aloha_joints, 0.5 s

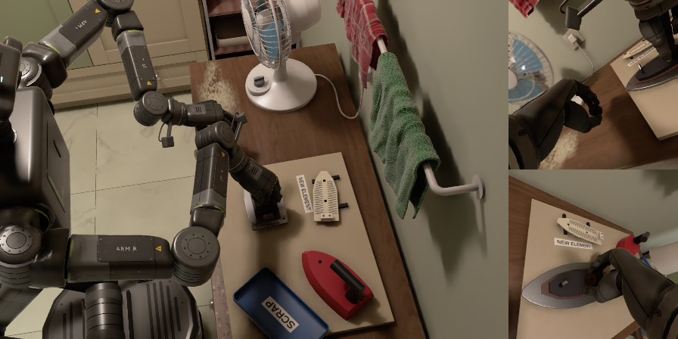R joints 77 8 -87 86 40 -103 109, 518 -8 51, -1 0 -100, 81 -58 0, 21, tips 15 29 124, 23 64 125, 6 65 125, -10 40 63, -21 40 57. L joints 92 53 -119 132 6 -75 106, 455 189 72, 37 1 -93, -93 -1 -37, 19, tips 15 -30 124, 24 -63 125, 7 -64 125, -10 -43 56, -22 -41 51. Torso joints 286. Camera 422 -836 1343, 6 58 -82, 98 -19 -6
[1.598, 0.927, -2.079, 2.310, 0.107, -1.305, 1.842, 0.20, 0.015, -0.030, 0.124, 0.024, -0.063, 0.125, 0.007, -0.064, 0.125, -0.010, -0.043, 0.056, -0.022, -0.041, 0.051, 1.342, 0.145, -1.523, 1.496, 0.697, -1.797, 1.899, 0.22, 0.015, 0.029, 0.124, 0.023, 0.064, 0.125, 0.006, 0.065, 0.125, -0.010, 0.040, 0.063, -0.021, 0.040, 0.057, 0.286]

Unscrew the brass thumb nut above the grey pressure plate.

[1.600, 0.930, -2.079, 2.311, 0.108, -1.303, 1.841, 0.04, 0.016, -0.037, 0.122, 0.023, -0.060, 0.124, 0.006, -0.060, 0.123, -0.010, -0.042, 0.057, -0.022, -0.041, 0.051, 1.388, 0.443, -1.579, 1.702, 0.817, -1.103, 1.010, 0.05, 0.015, 0.035, 0.123, 0.023, 0.061, 0.125, 0.006, 0.062, 0.124, -0.010, 0.041, 0.060, -0.021, 0.041, 0.054, 0.285]
